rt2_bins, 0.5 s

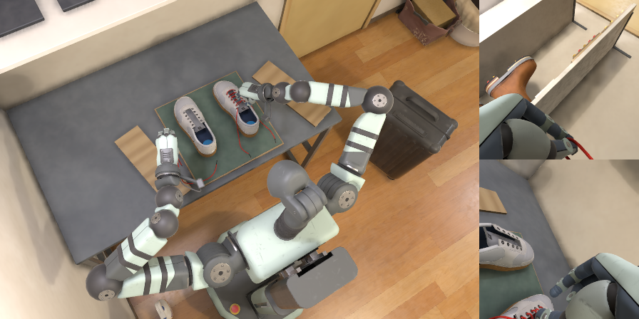R 520 -156 973, 15 8 -99, 86 48 17, 9, tips 13 24 105, 13 54 105, 5 37 63, -8 34 56. L 433 150 1199, 71 -31 -63, -57 27 -77, 0, tips 13 -35 105, 14 -42 105, 5 -37 56, -8 -35 50. Base. Camera -30 280 2260, 27 -23 -94, -51 -86 6

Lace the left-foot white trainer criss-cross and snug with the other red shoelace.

0 128 128 128 128 128 128 226 128 128 128 128 128 128 128 128 128 128 128 128 138 171 52 146 168 131 255 128 128 128 128 128 128 128 128 128 128 128 128 128 128 128
